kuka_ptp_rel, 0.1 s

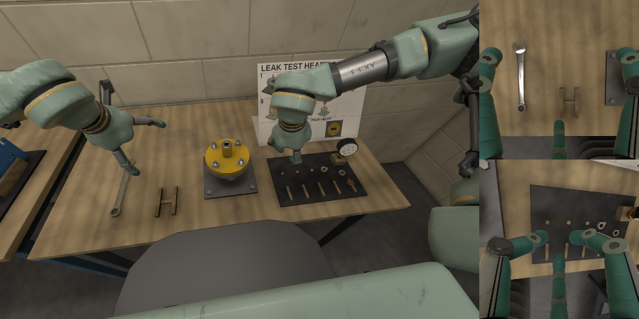R joints 113 36 -117 127 -127 98 -6, 440 -209 967, 22 -24 -95, -43 -89 12, 32, tips 0 -24 147, 20 12 146, -21 12 146. L joints 108 51 -100 132 -137 97 -7, 478 215 1030, 48 0 -88, 43 -87 23, 142, tips 0 82 147, 71 -41 147, -71 -41 147. Torso joints 359. Base. Head -8 52. Camera 101 -10 1387, 61 -9 -79, -14 -99 0

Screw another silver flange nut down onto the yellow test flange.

R: PTP_REL {A1 0.44, A2 1.85, A3 -2.05, A4 0.94, A5 -1.74, A6 -1.43, A7 -3.75}
R: GRIP(31.4)
L: GRIP(141.7)
